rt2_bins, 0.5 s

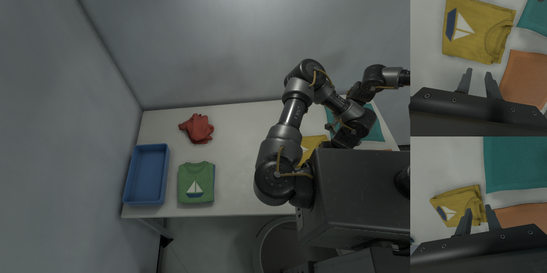R 535 -87 129, -11 15 -98, 12 -98 -17, 30. L 363 -15 131, 14 2 -99, 12 -99 0, 30. Base. Camera -161 329 1074, 53 19 -83, 13 -98 -14

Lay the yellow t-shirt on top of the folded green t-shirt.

0 118 129 125 126 124 127 178 136 167 128 96 130 128 162 128 128 128
